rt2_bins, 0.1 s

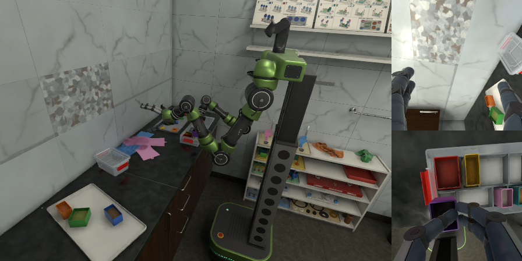R 493 -143 125, 17 -8 -98, -1 -100 8, 0, tips 0 -6 144, 12 6 146, -12 6 146. L 615 360 400, 96 26 -14, -11 -13 -98, 126, tips 0 75 145, 12 -74 147, -12 -74 147. Base. Camera 67 1226 866, 27 -84 -46, -94 -33 6

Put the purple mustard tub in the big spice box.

0 128 128 122 126 127 128 255 128 128 128 128 128 128 128 128 128 128 128 128 128 128 128 0 128 128 128 128 128 128 128 128 128 128 128 128
